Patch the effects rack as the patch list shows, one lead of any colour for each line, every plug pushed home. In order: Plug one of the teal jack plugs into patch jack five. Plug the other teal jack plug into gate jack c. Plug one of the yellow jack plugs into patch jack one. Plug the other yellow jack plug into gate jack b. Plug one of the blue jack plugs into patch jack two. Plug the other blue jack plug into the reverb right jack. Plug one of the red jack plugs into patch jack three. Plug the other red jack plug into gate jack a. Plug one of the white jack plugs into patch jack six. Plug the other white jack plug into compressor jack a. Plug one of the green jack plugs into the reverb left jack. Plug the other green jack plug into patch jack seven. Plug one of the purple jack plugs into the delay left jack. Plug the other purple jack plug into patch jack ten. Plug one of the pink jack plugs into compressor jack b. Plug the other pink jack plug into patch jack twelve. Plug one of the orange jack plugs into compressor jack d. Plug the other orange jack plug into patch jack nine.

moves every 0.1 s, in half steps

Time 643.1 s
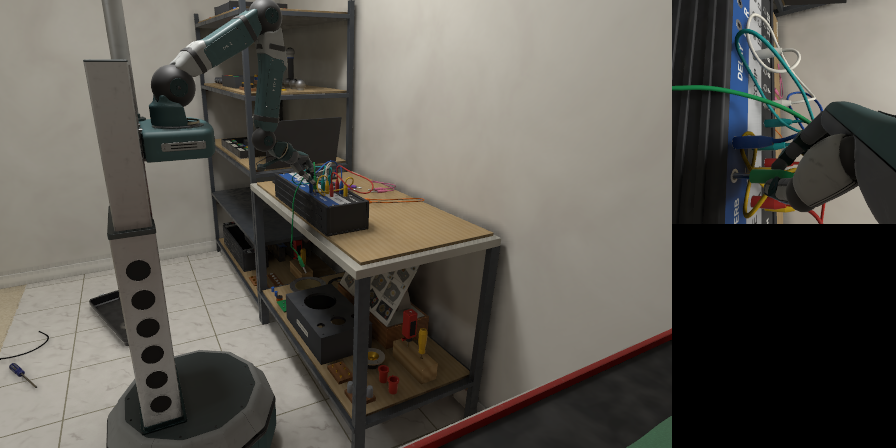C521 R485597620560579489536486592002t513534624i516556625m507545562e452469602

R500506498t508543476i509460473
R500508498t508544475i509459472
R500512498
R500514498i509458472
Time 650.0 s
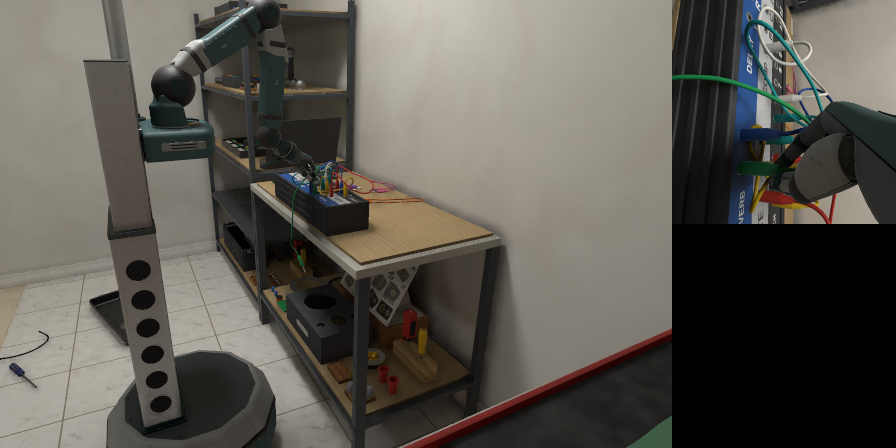C521 R486599619556582484536494593000t512540623i516555625m506543571e451467600

Rt504487501i499510500m500500503
Rt501494501i499507500m500500503
Rt500499500m500500504
Rm500501503
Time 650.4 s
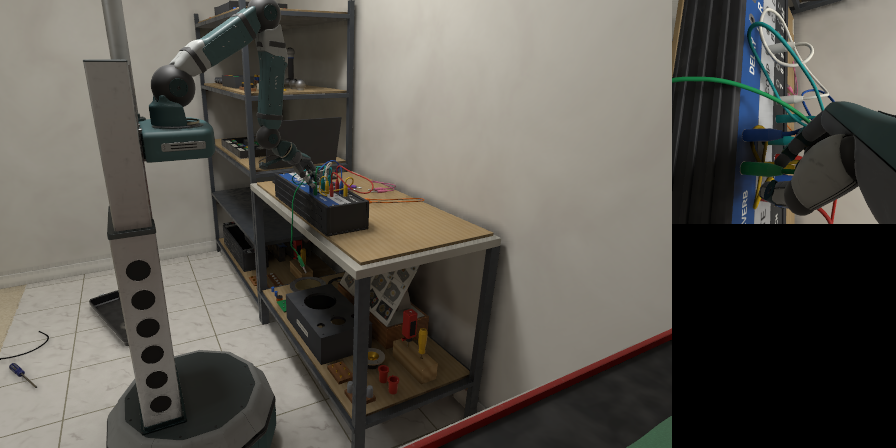C521 R486599619555582484535495593009t515529624i515563625m506543575e451467600

hold
Rt500501500
hold
Ri500502501m500500499
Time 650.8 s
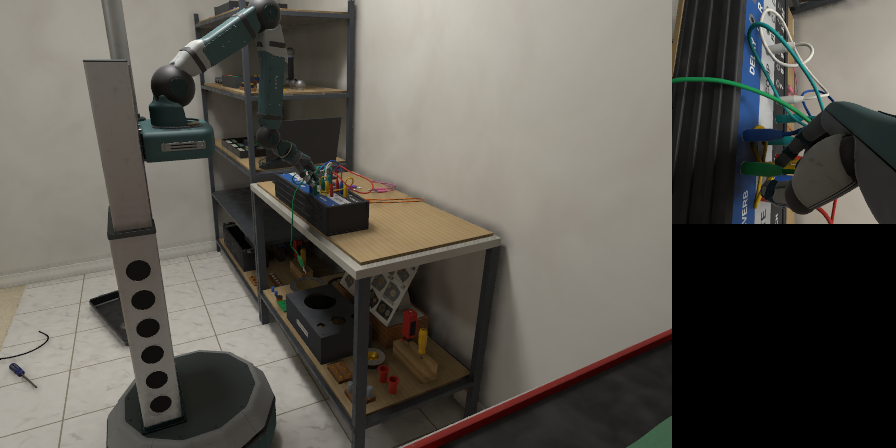C521 R486599619555582484535495593008t515531624i515564625m506544576e451467600

hold
Ri500501501
hold
hold
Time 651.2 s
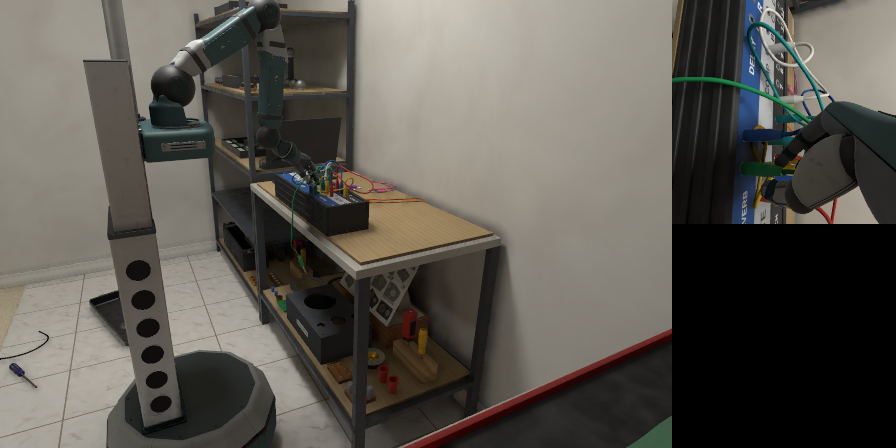C521 R486599619555582484536495593008t515531624i515564626m506544575e451467600

hold
Ri499500500
hold
hold
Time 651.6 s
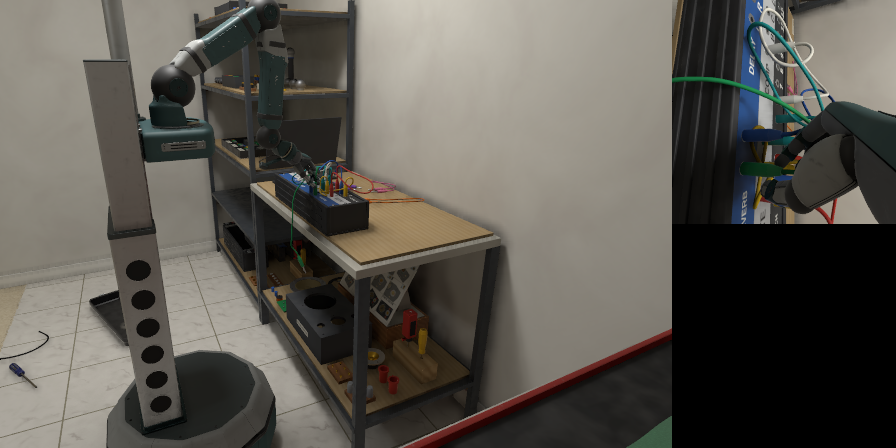C521 R486599619555582484536495593008t515531624i515563626m506544575e451467600

hold
Ri500500501m500500499
hold
Ri500499500
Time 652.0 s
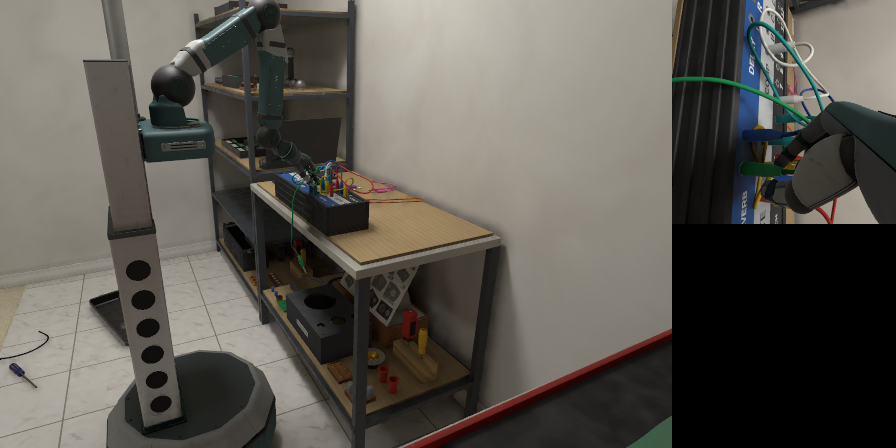C521 R486599619555582484536495593007t515531624i515563626m506544574e451467600

hold
Ri500500499m499500500
hold
Ri500502500
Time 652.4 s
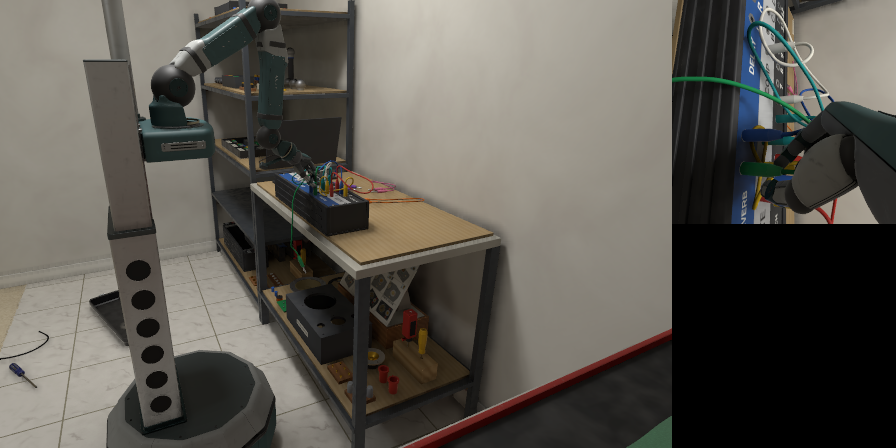C521 R486599619555582484535495593007t515531624i515561625m506544574e451467600

Rm500500501
hold
Ri499503500
R498492500t500497500i499507500
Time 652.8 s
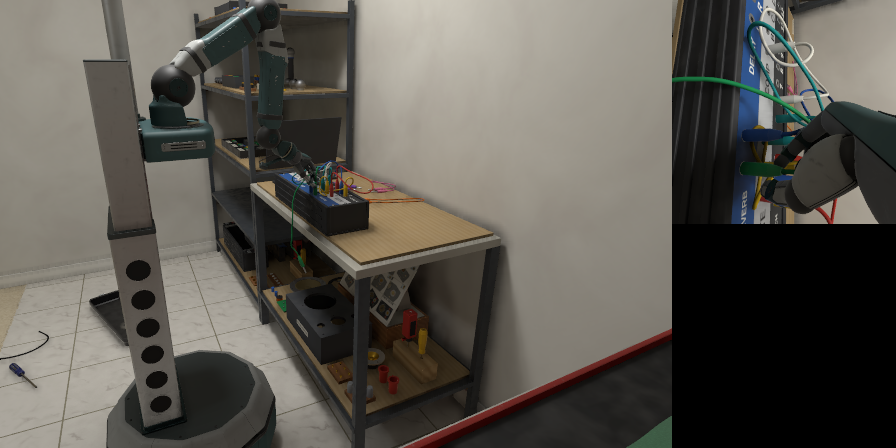C521 R486599619555582484535495593007t515531624i516562625m506544575e451467600

R493470503i499508500
R489448504500498502500t500497500
R485434505497496503500i499506501
R481430504494496509500m501500500
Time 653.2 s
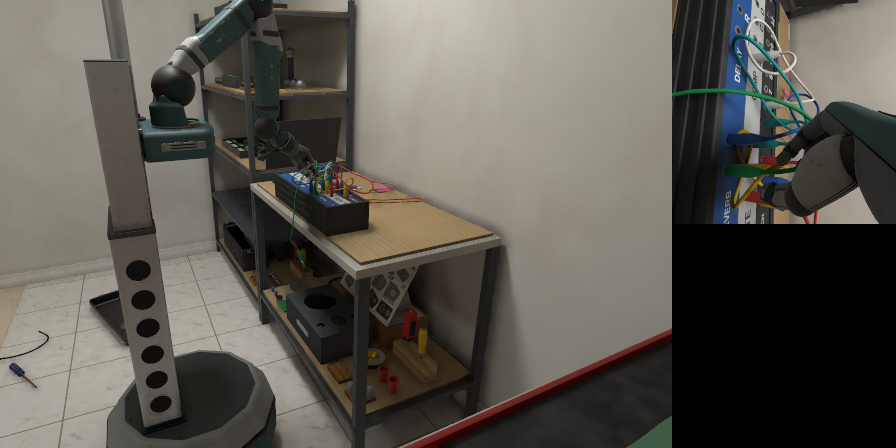C521 R484591619554582484534496594013t515528624i515569625m506543574e445458597

R473434502488496516500i500499500
R462452496485494523500i500497500
R447480489479494530500i500496500
R438516483476494534500m499500500
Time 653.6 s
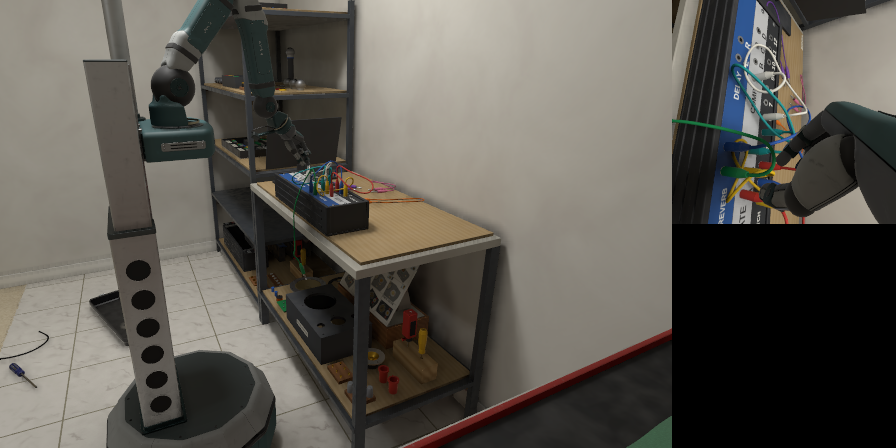C521 R476581618543587477530510595013t515528624i515567626m507543575e431445590

R439552479478494528500
R447580479486494519500
R461598481494496507500
R472608486503496497500
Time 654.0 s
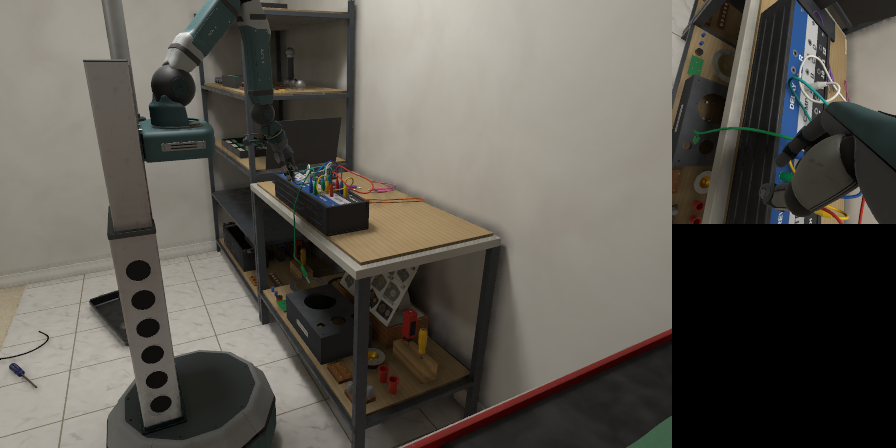C521 R465596614532589468524525594012t515528624i515566626m506543575e437452597

R478612489506496491500
R477612493506494489500
R478610499504490489500
R476608505505486487500
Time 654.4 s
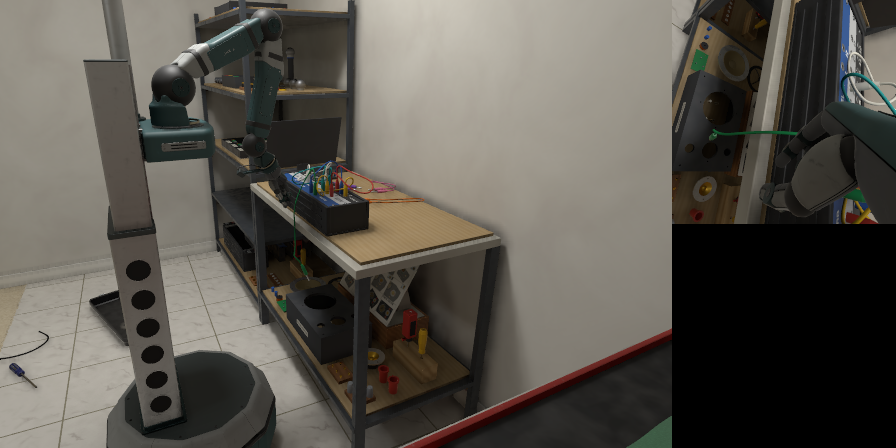C521 R461619612539588473522520596012t515528624i515566626m506543575e452479610

R477606511505482485500
R476604517506478483500
R475600523506476481500
R473592529507474479500
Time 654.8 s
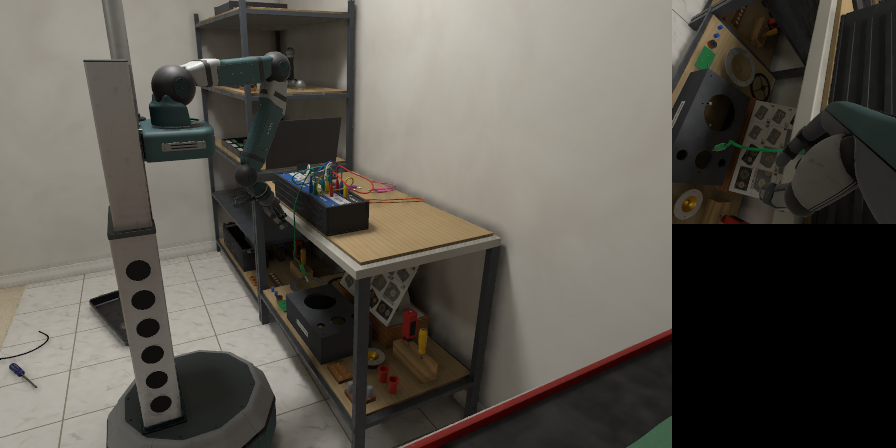C521 R457640616553583482510515598012t515528624i515566626m506543575e455508620

R472584535507474477500
R474576537509474477500
R474570537509474479500
R477556532508480483500
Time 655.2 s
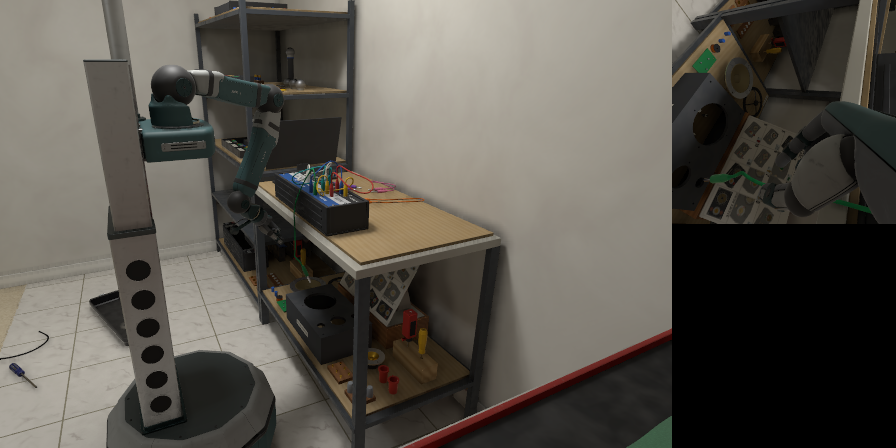C521 R452656623567574498494509599012t515528624i515566626m506543575e447532625

R486530517504488491500
hold
hold
hold
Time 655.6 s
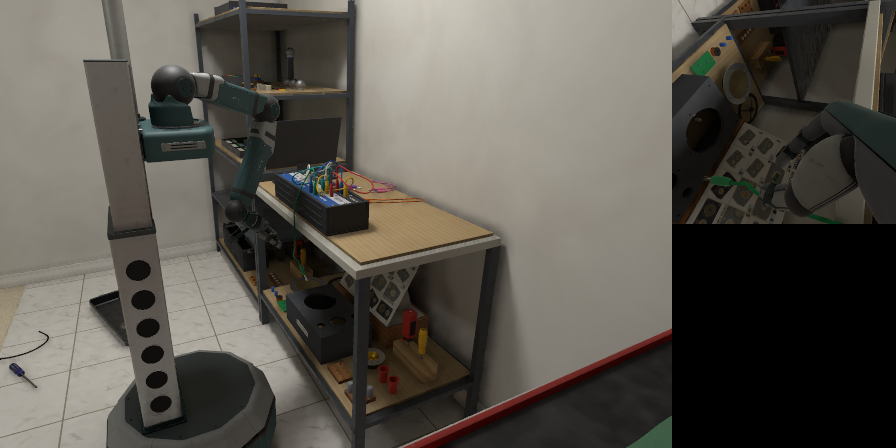C521 R451660625570571503489508599012t515528624i515566626m506543575e444537626

hold
hold
hold
hold
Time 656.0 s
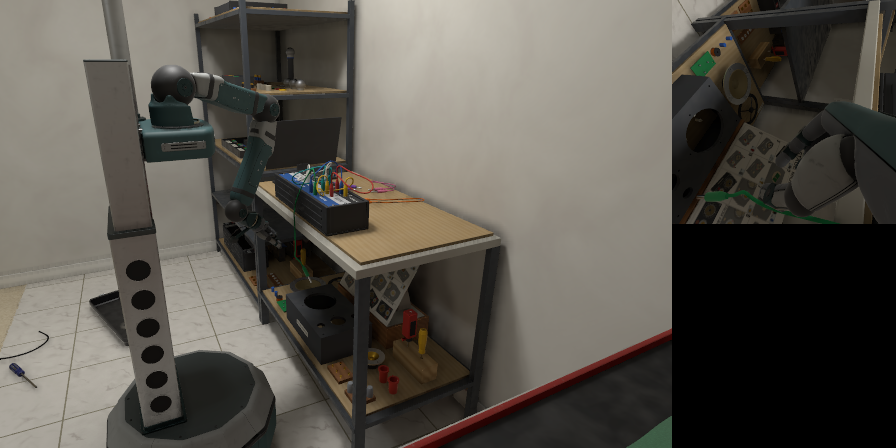C521 R451660626570571502489508599012t515528624i515566626m506543575e444537626

hold
hold
hold
hold
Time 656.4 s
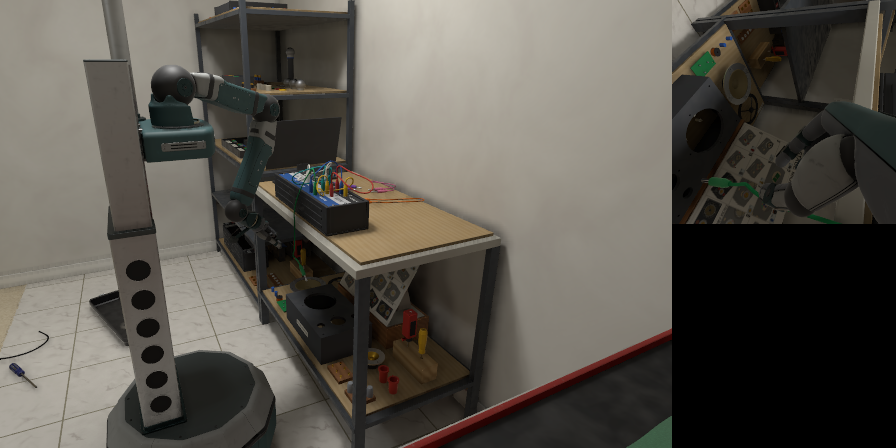C521 R451660626570571502489508599012t515528624i515566626m506543575e444537626

hold
hold
hold
hold
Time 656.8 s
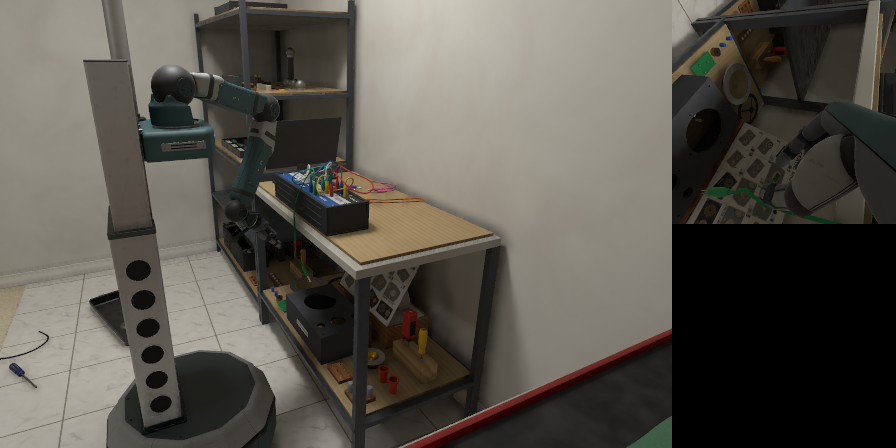C521 R451660626570571502489508599012t515528624i515566626m506543575e444537626

hold
hold
hold
hold
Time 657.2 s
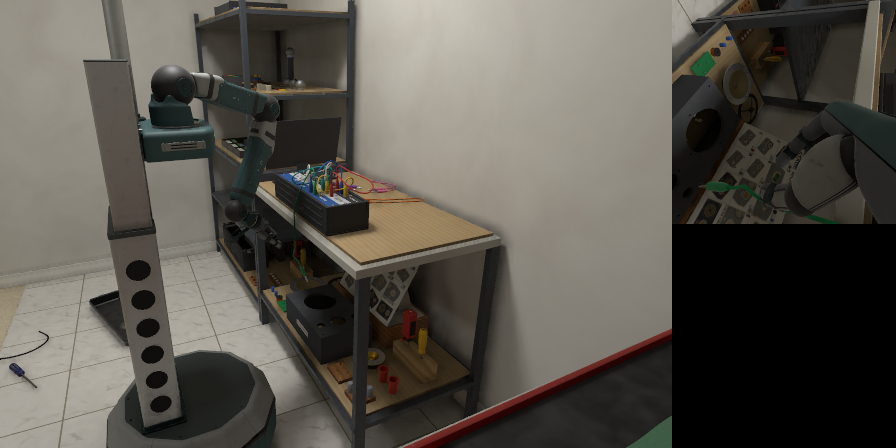C521 R451660626570571502489508599012t515528624i515566626m506543575e444537626

hold
hold
hold
hold
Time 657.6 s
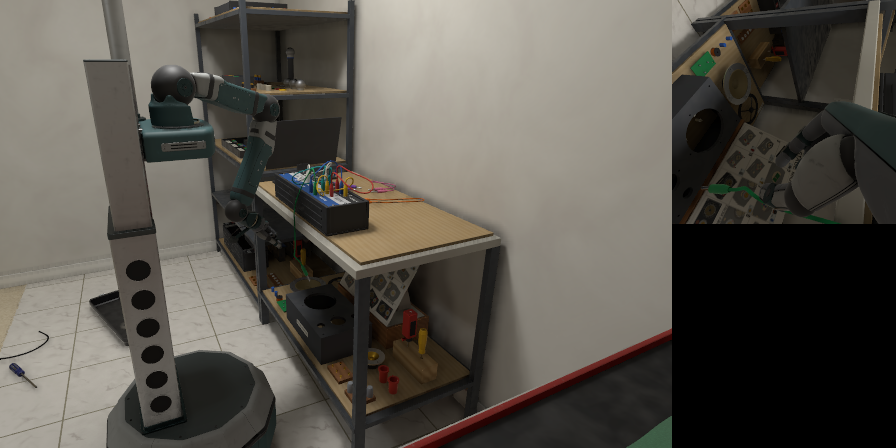C521 R451660626570571502489508599012t515528624i515566626m506543575e444537626

hold
hold
hold
hold
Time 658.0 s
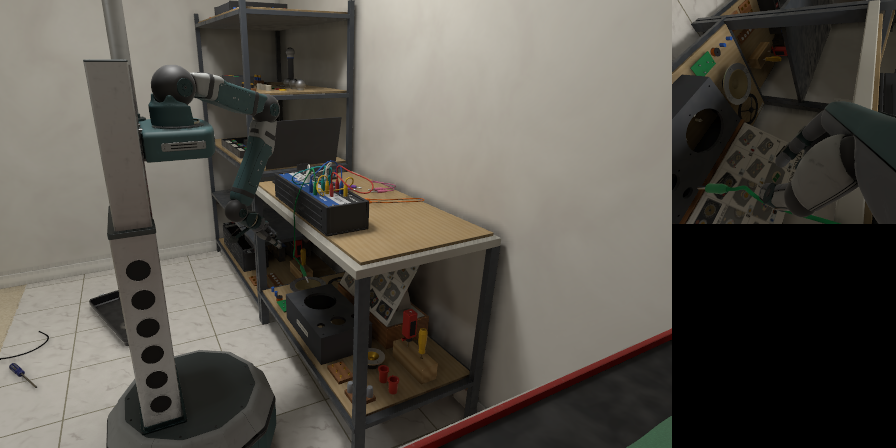C521 R451660626570571502489508599012t515528624i515566626m506543575e444537626

hold
hold
hold
hold
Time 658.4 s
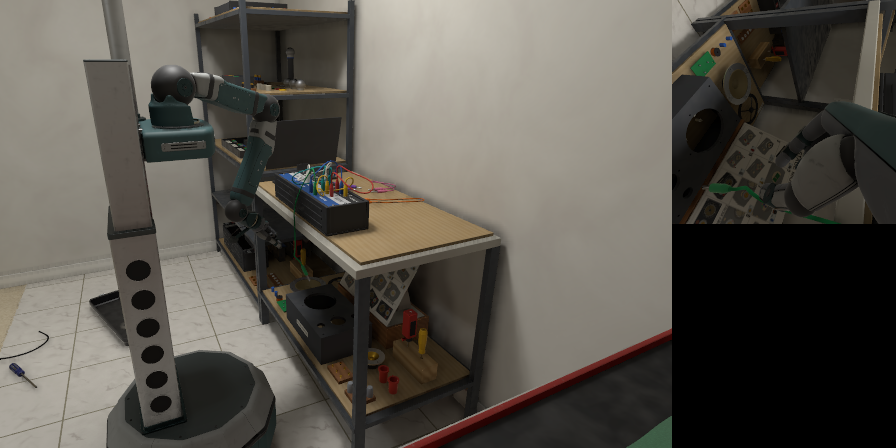C521 R451660626570571502489508599012t515528624i515566626m506543575e444537626

R500504500
R500516500e500516500
R500532500e500534500
R500546500e500548500
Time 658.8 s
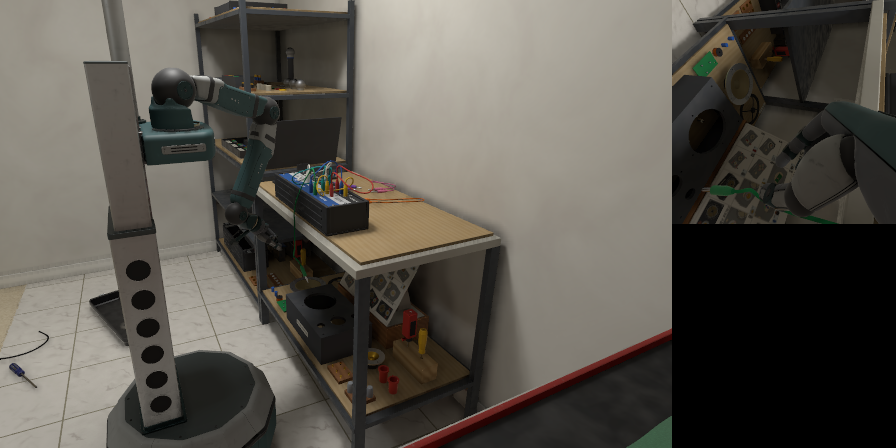C521 R451662625570571502489508599012t515528624i515566626m506543575e444541626

R500552500e500552500
R500552500e500552500
R500542500e500544500
R500526500e502526502
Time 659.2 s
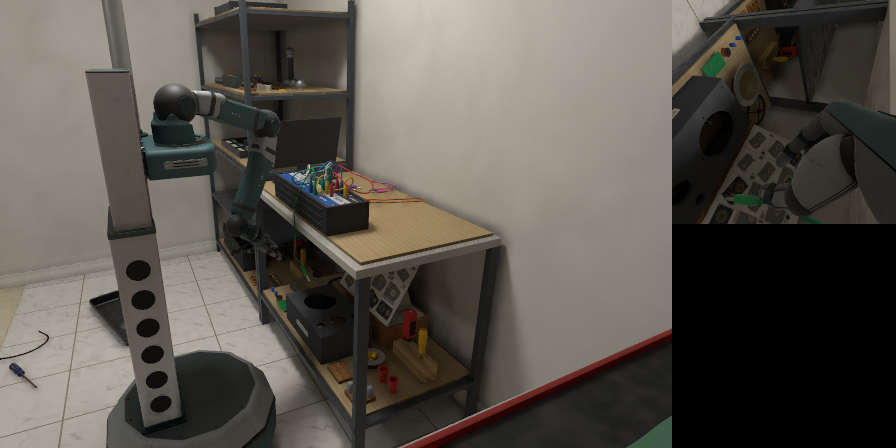C521 R451673626570571502489508599012t515528624i515566626m506543575e444551626

hold
hold
hold
hold
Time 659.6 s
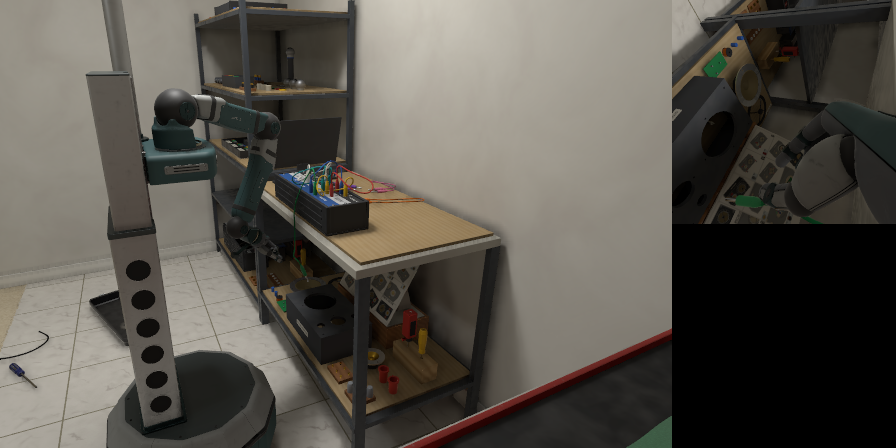C521 R451674626570571503489508599012t515528624i515566626m506543575e444552627

hold
hold
R500500500
hold
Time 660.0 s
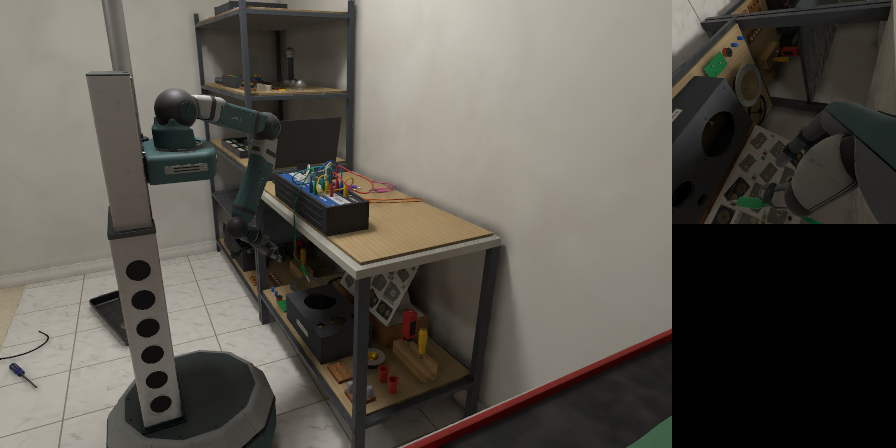C521 R451675626570571502489508599012t515528624i515566626m506543575e444552627

hold
hold
hold
hold
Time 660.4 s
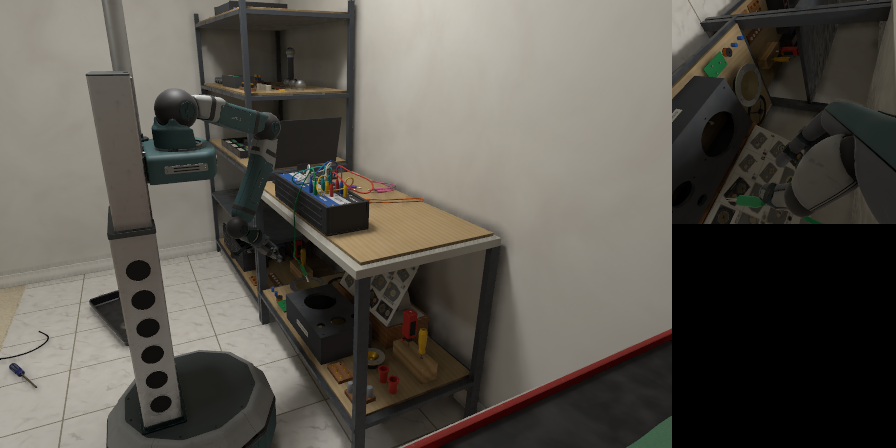C521 R451674626570571503489508599012t515528624i515566626m506543575e444552627

hold
hold
hold
hold
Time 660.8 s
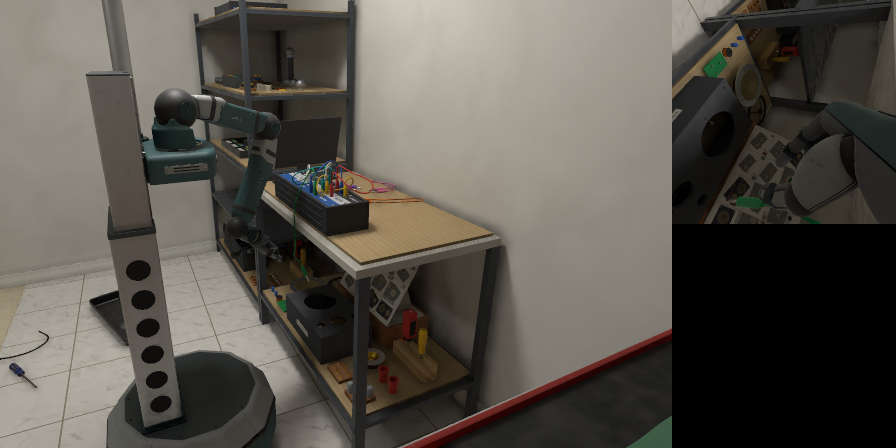C521 R451675626570571503489508599012t515528624i515566626m506543575e444552627

hold
R518516502500498490500
R536530506498496481500
R544538505497494477500
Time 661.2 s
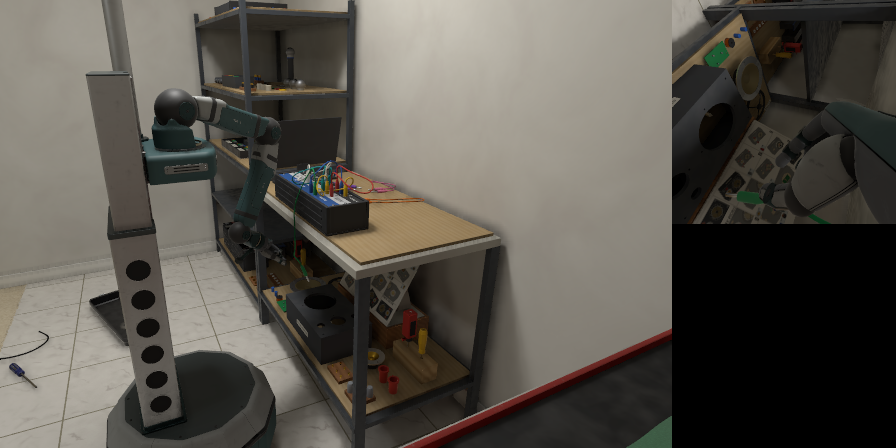C521 R455678626575566504487509599012t515528624i515566626m506543575e445556625

R541536507497494477500
R540534504498496479500
R540530504498498481500
R542524505497500485500
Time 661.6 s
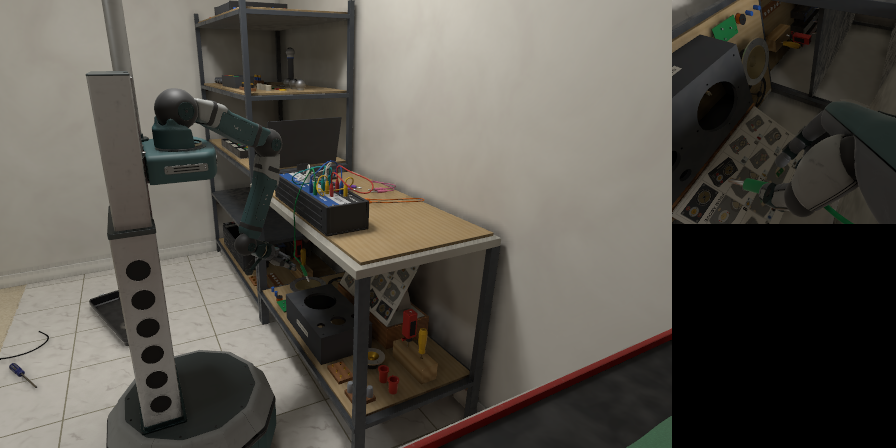C521 R464685627584554505486513598012t515528624i515566626m506543575e446565619

R540518504498502491500
R538514502498506498500
R533510501500506500500
R520504500
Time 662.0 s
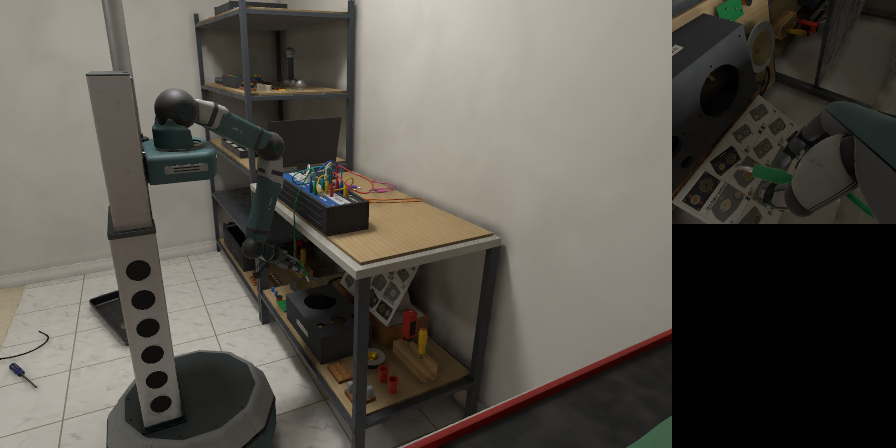C521 R472687628586552501490514599012t515528624i515566626m506543575e448567616

R508500500500502500500
hold
R500500500
Rt500504500i500494500
hold
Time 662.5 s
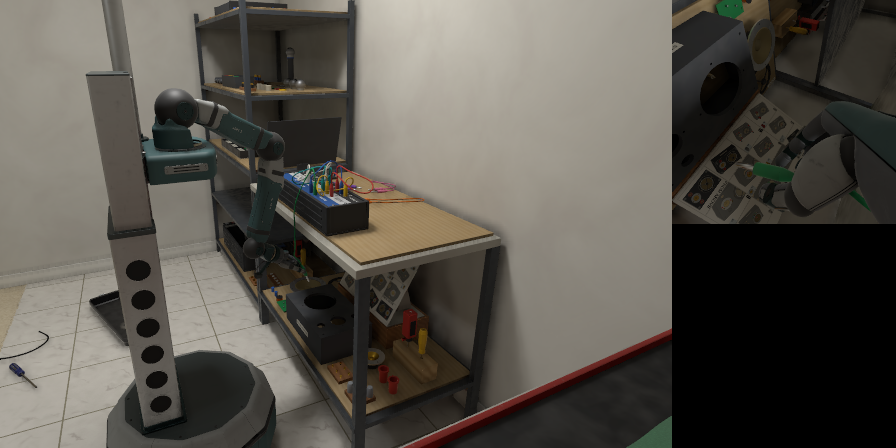C521 R472687628586552501490514599011t515528624i515565626m506543575e449567616

Rt500504500i501494500
Rt500504500i501494500
Rt500504500i501494500
Rt500499500i500498500
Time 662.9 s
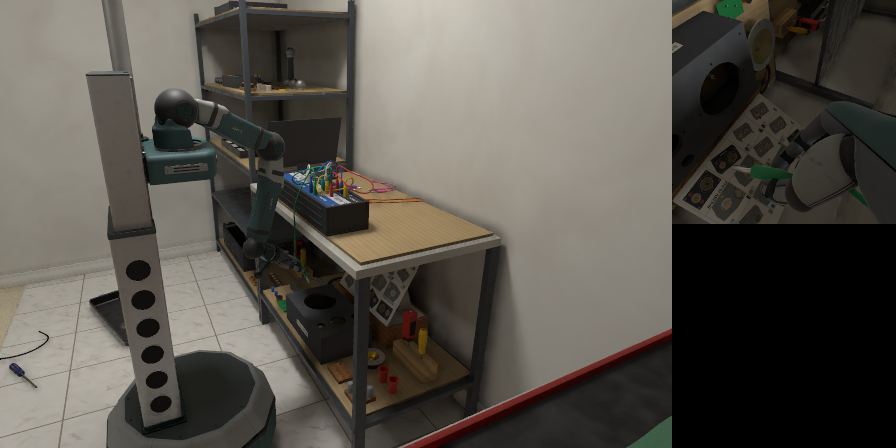C521 R472687628586552501490514599004t515532625i516559626m506543575e449567616

Rt500508497i501491496m500500498
Rt502517494i503483493m500500497
Rt502524491i504478490
Rm500500497
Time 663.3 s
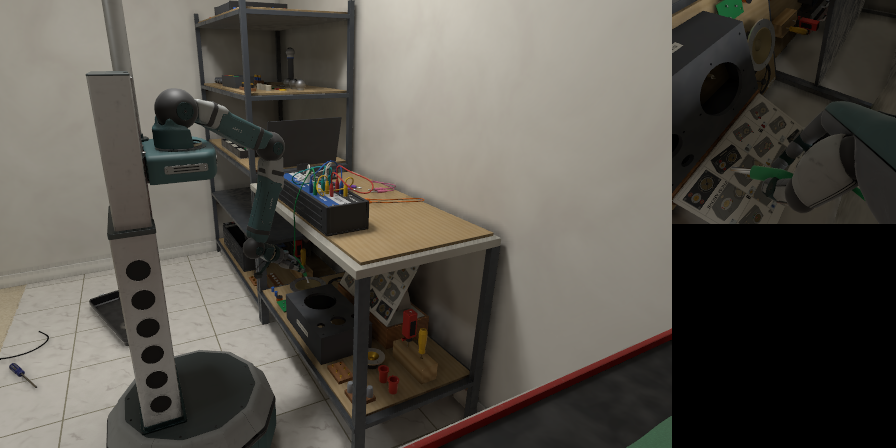C521 R472687628586552501490514599002t515534624i517557625m506544572e449567616

Rm500500497
Ri503478490m501500497
Rt503521492m501500497
R498496500
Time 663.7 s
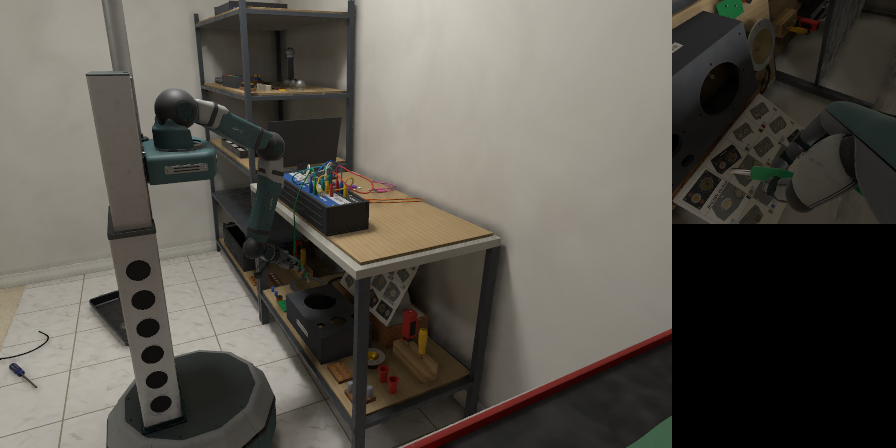C521 R472687628586552501490514599001t515534624i516557625m507544569e449567616

R487478495501500506500m500500497
R473456490499502512500
R466442487499502516500m500500497
R464436486501504516500
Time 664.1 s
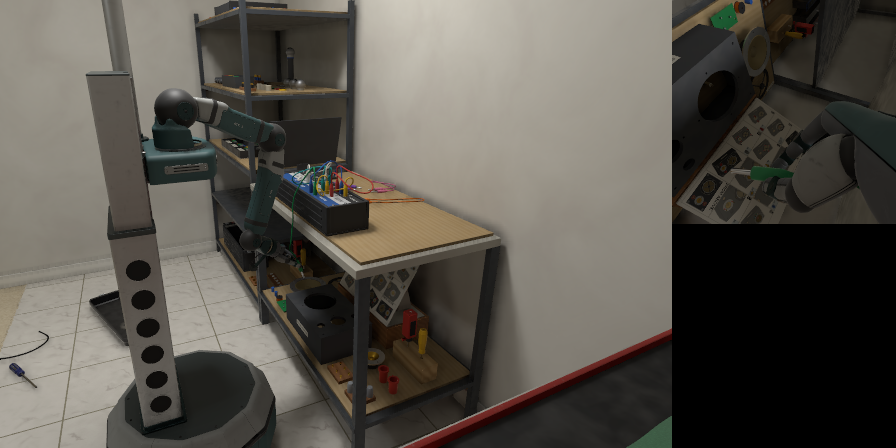C521 R468681627583556500490514599001t515534624i516557625m507544566e450559619

R462430488500504518500m500500497
R464422488498504520500
R469414491498506520500
R474406497498506520500m500501499
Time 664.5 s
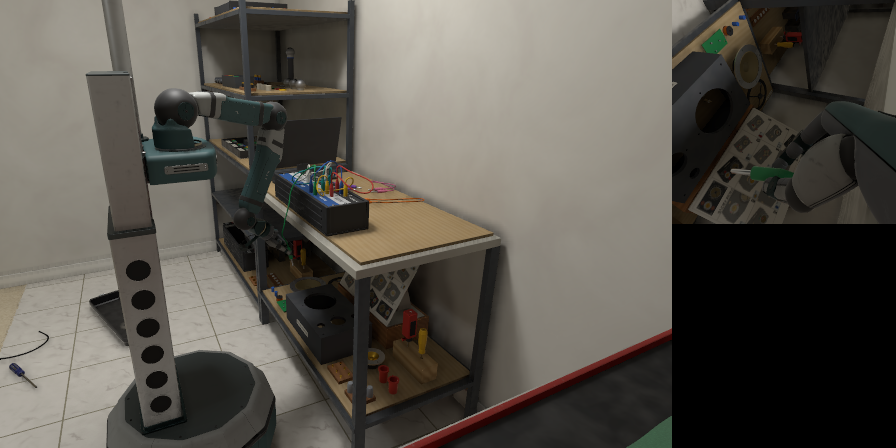C521 R459664624573568497492513599001t515534624i516557625m507544563e451541624

R483400503498508520500
R490396508496508520500
R494394511496510520500
R496392511495510522500
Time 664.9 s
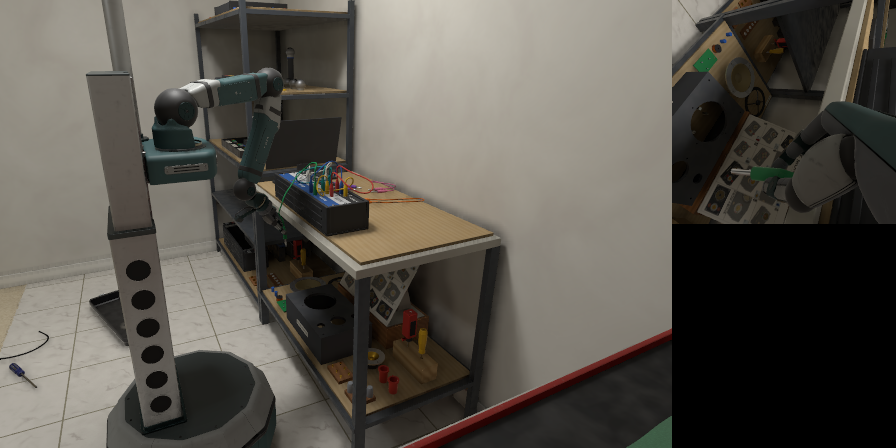C521 R456644625562578492495515599002t515534624i516557625m507545562e448513624

R497392514496510520500
R499392516494508519500
R498394518492508517500
R500394520492506517500
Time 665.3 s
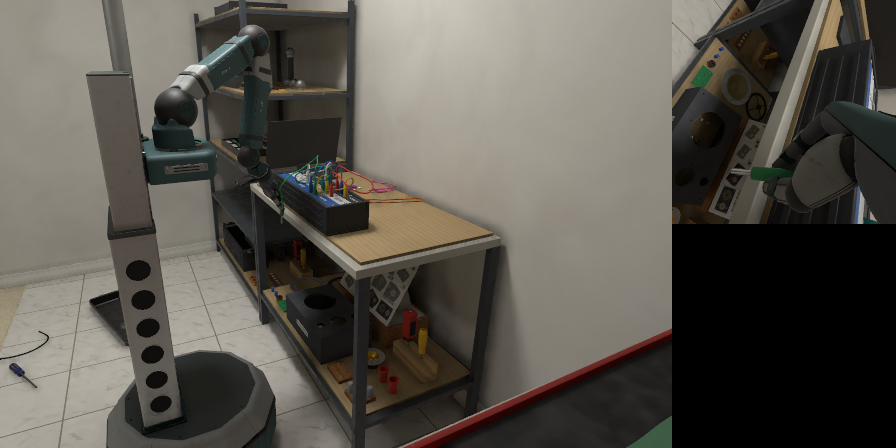C521 R455622628550585485499518598002t515534624i516557625m507545562e438482615

R500398520493504515500
R501400523493504513500
R505400526494504511500
R508396528
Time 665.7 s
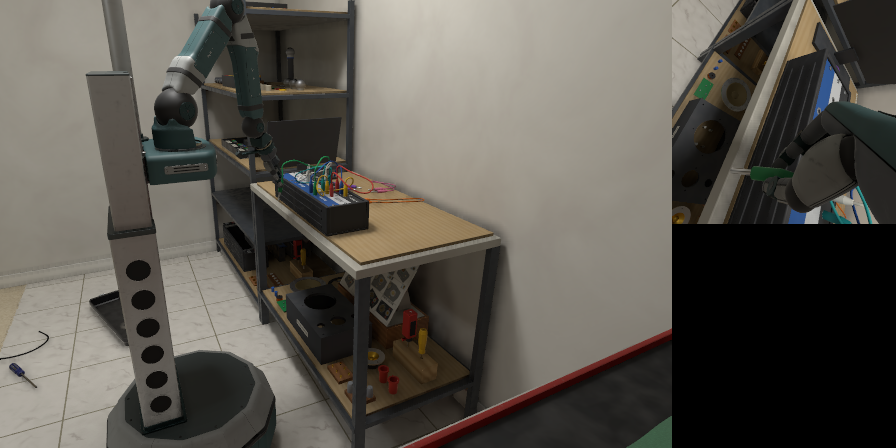C521 R454604632543588480500523597002t515534624i516557625m507545562e423461599

R514396530504502499500
R520396531512502492500
R529402535517502487500
R539410537520502484500
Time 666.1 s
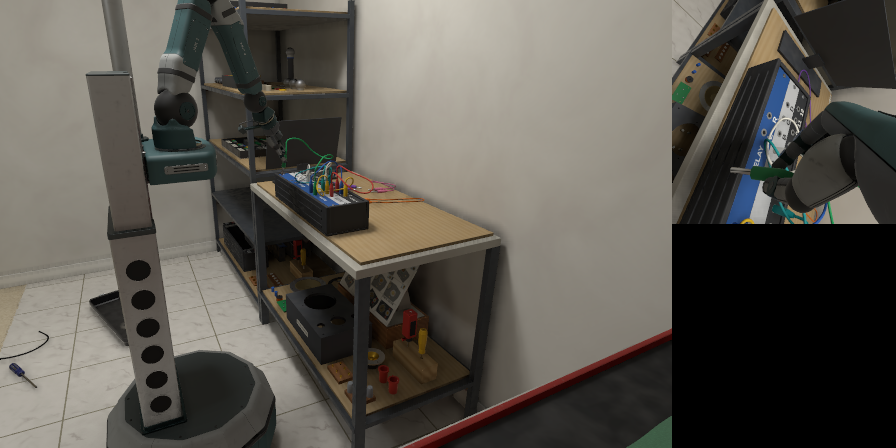C521 R458580639545588485502516599002t515534624i516557625m507545562e410451584

R556432543522504482500
R573458548522506482500
R585486551520508482500
R590506550518508483500
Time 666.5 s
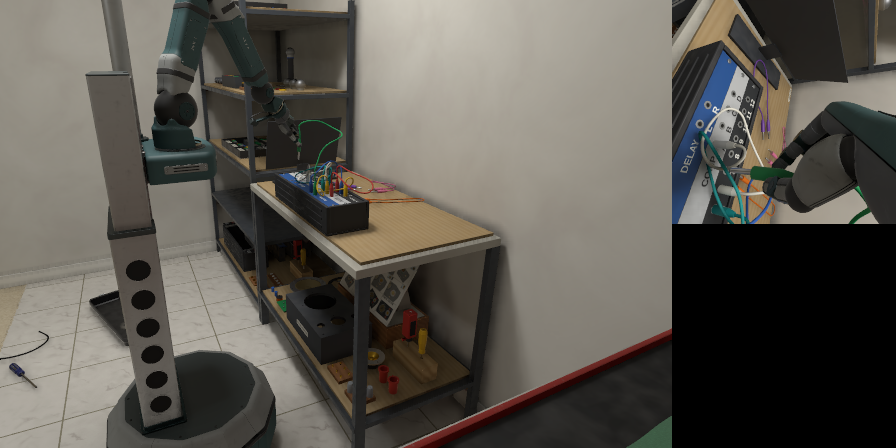C521 R472570649555583495507501600002t515534624i516557625m507545562e412451584

R583528542513508486500
R572548536510506492500
R552566525505504495500
R534574515
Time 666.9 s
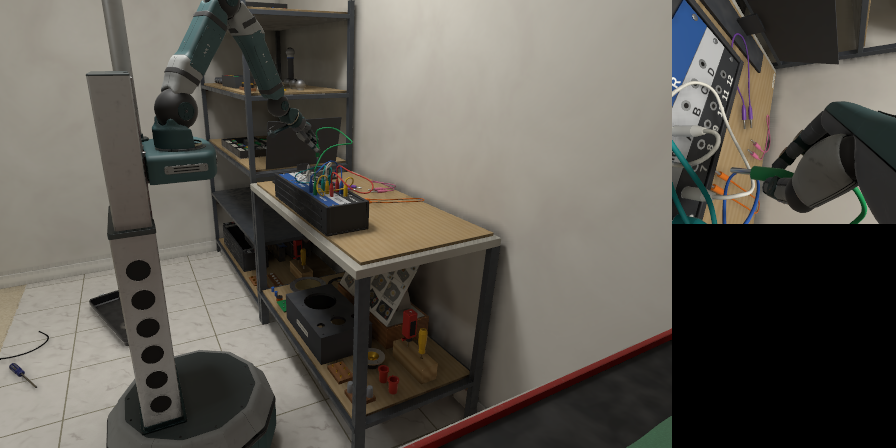C521 R487578657560580498511493599002t515534624i516557625m507545562e424460596

R519572508
R511562506500500500500
R503538503
R500514500t504522492
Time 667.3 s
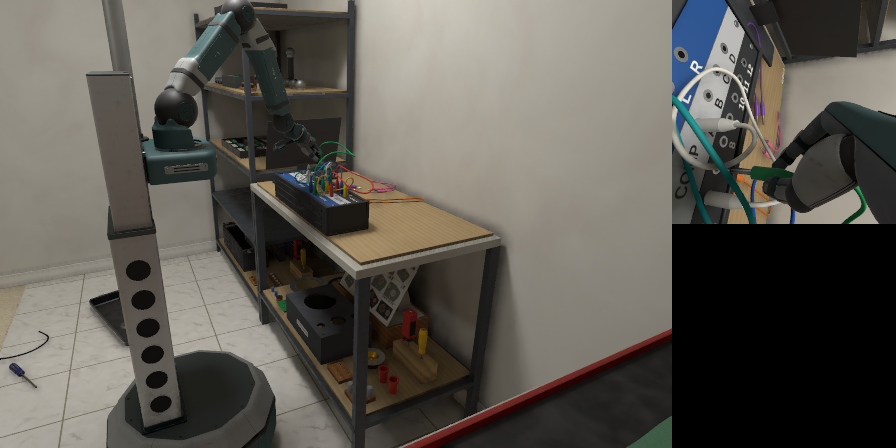C521 R490590659560580498512494599002t515534624i516557625m507545562e432468603

hold
hold
R500500500
hold
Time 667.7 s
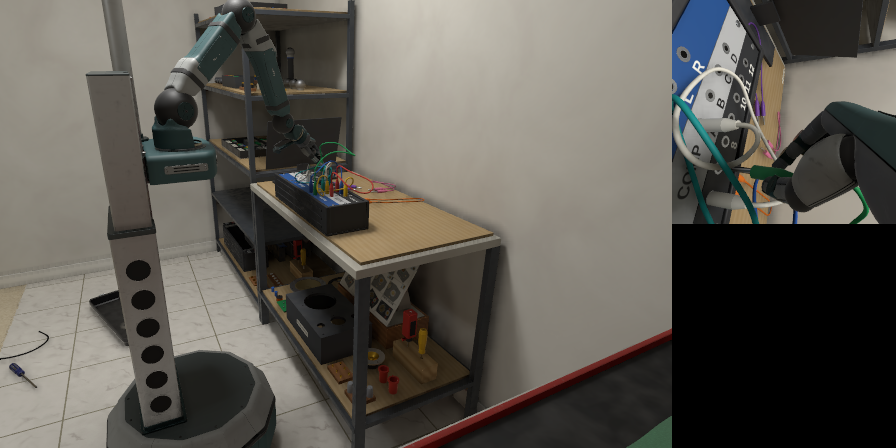C521 R490590658560580498512493599002t516534624i516557625m507545562e432468603

R500502500
R502506502497500503500
R503512505492500507500
R503516505490498510500
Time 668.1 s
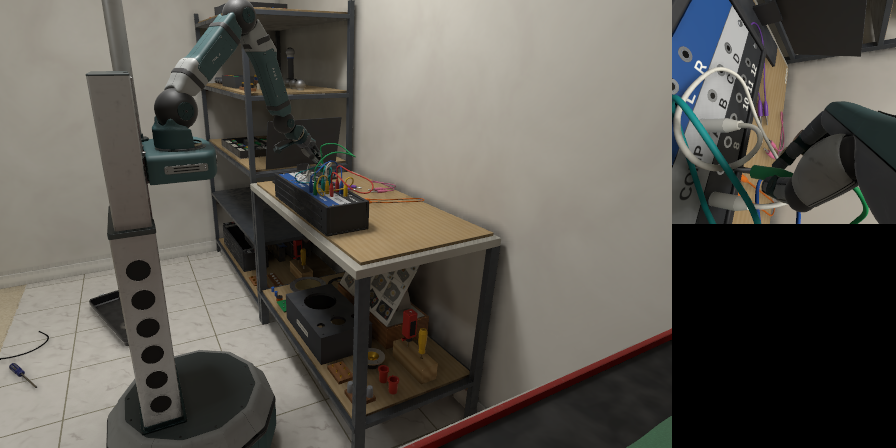C521 R490592659558581496512496599002t516534624i516557625m507545562e433469604

R503516505490498508500
R502516502493500505500
R502516502
R500516500
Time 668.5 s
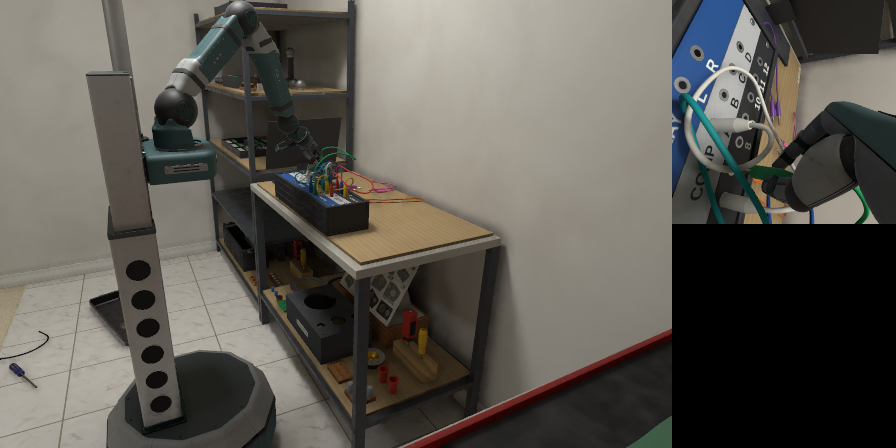C521 R490595659555583492511502599002t516534624i516557625m507545562e434471605

R500514500500500500500
hold
hold
hold
R500502500t502526489i505474487
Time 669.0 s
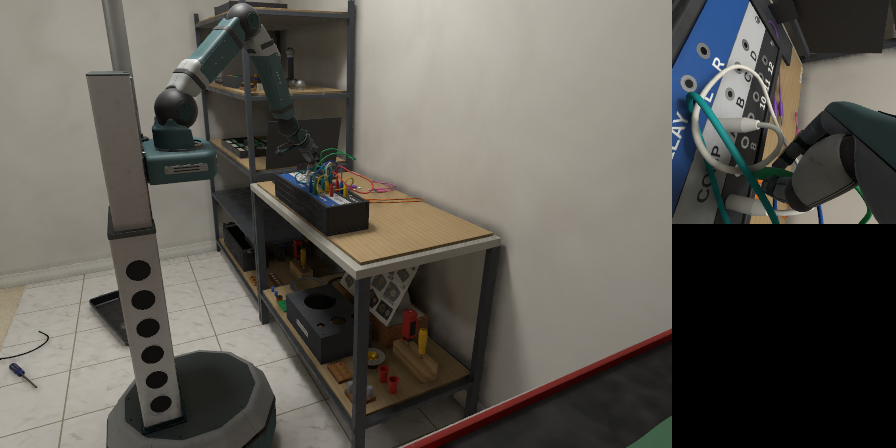C521 R490597659555583492511502599002t516534624i516557625m507545562e435472606

R500504500t505538479i509462476m500500501
R500508500t505541476i509460473
R500510498t506542476i510459472
R500514498
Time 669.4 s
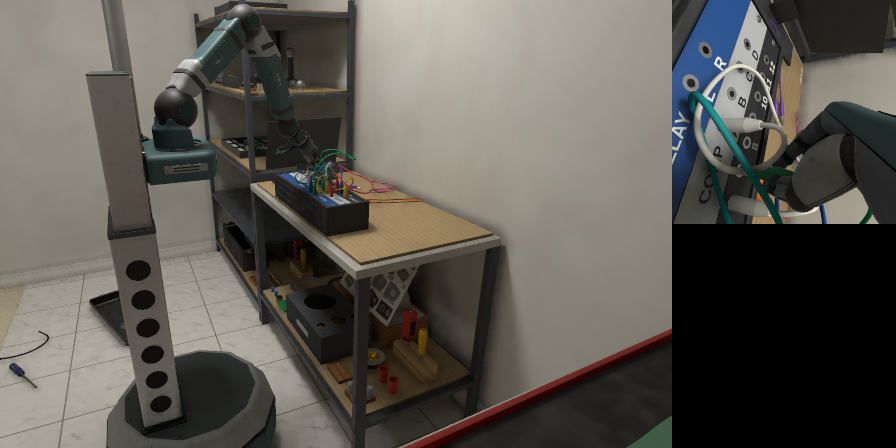C521 R491598659555583493511501599000t516536623i516557625m507545563e435473607

R500516498
hold
R500508498
hold
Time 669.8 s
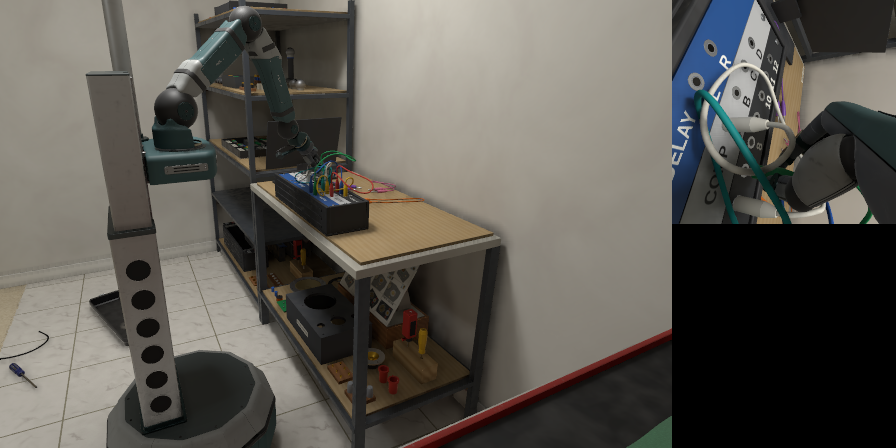C521 R491600659556583493511501599000t516536623i516557625m507545563e436474607

hold
R500502500t505539478i509460474m500500499
R500500500t504530486i507469483
Rt501511497i502488496m499500500
Rt500499500i500501500m500500501
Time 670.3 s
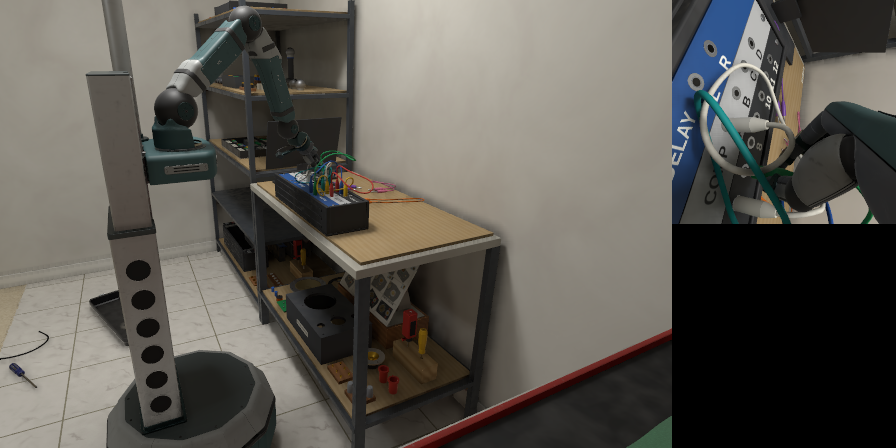C521 R490600659555583492511501599002t516534624i516557625m506545563e436473607

Rt500497500i500503500
Rt500497500i500504500
hold
R500496500t500499500
